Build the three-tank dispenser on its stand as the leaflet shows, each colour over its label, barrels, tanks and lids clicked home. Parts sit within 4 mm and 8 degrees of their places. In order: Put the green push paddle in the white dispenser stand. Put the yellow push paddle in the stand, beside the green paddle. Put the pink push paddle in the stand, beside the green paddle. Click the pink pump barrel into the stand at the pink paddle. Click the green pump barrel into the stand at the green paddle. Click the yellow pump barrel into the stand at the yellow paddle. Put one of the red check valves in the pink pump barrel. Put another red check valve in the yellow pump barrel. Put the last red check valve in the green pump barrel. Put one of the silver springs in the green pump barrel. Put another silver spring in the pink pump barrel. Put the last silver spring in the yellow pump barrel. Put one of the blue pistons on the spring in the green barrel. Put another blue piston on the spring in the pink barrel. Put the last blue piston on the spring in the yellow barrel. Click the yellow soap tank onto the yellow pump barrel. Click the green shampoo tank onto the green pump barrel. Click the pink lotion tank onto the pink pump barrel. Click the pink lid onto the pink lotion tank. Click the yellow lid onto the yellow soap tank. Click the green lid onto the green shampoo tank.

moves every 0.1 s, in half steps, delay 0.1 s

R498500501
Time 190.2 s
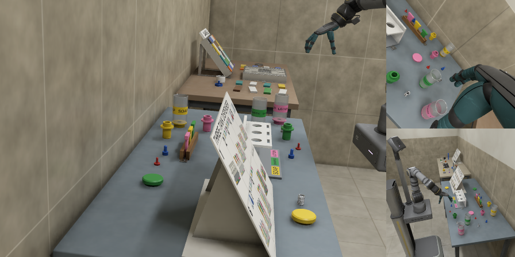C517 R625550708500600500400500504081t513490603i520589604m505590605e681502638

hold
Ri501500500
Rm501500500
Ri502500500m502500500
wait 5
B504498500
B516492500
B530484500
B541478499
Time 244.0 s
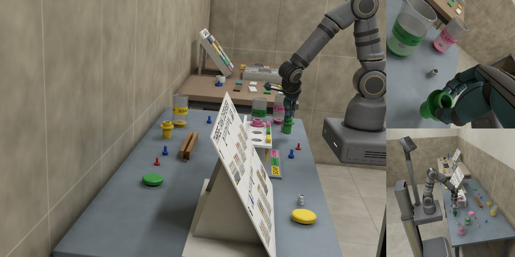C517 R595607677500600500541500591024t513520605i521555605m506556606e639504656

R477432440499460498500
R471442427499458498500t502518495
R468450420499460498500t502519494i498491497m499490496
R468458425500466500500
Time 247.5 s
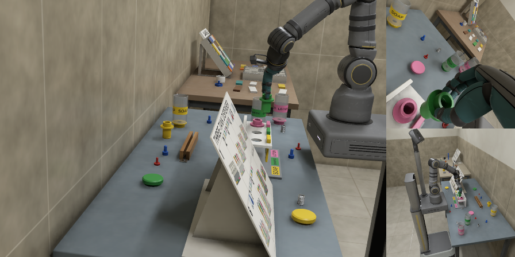C517 R566579635500600500506500600023t513520604i521555605m505556605e629490630

hold
hold
hold
R489504476500488500500
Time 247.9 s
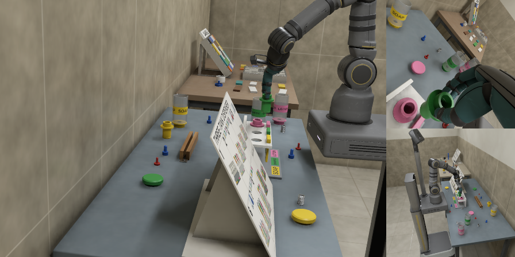C517 R566579635500600500505500600023t513520604i521555605m505556605e629490630

R480510452500476500500
R471514432500464500500t500516496
R468518425500458500500
R467522423498454501500
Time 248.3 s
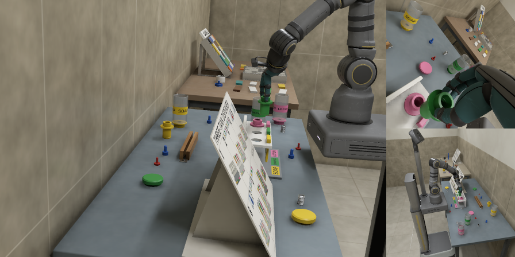C517 R563580629500600501494499600023t513520604i521555605m505556605e627490630

R471530426497454499500
R476538438497460499500
R482544455500470500500t501518495i498491497m500491497
R488534475t501520495i498490497m500490497
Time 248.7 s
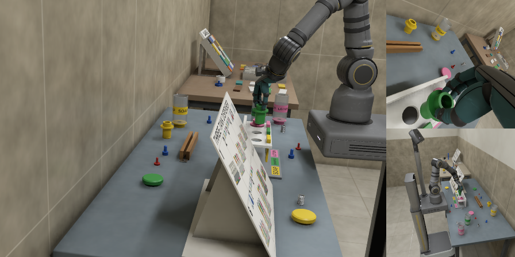C517 R558585616500600500469500595023t512520604i521555605m505556605e621492628

Rt502521494
R497506497498498501500
hold
Rt502515496i498492498m500492497
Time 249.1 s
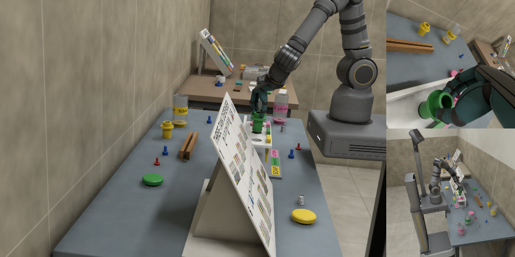C517 R557589613500600501462499593023t512520604i520555605m505556606e617493627

hold
hold
R498500505501500497500t501516496
R498500505503500497500
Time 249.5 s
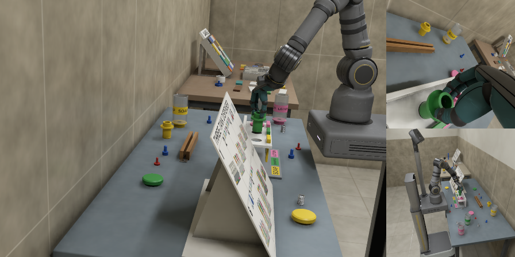C517 R557589613500600500462500593024t513520605i520555605m505556606e617493627

hold
R499502503
R499508503
R499512503
